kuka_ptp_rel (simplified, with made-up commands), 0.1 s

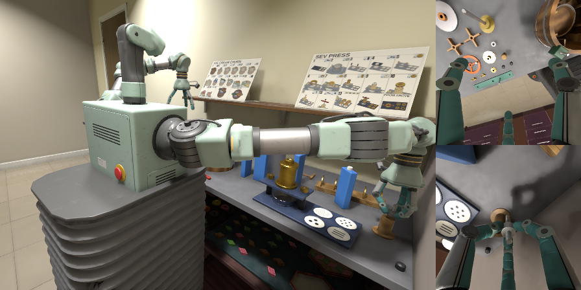R joints 112 68 -121 51 -115 109 -147, 439 -672 872, -7 -3 -100, 6 -100 3, 20, tips 0 -18 146, 15 9 146, -16 9 146. L joints 133 42 -114 80 -105 127 -100, 502 307 1095, 0 0 -100, 0 -100 0, 142, tips 0 82 147, 71 -41 147, -71 -41 147. Torso joints 248. Base. Camera -304 -548 1213, 77 57 -28, 60 -80 4

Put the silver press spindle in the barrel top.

R: PTP_REL {A1 1.62, A2 -0.72, A3 -0.63, A4 -0.50, A5 -0.78, A6 1.82, A7 -0.94}
R: GRIP(5.4)
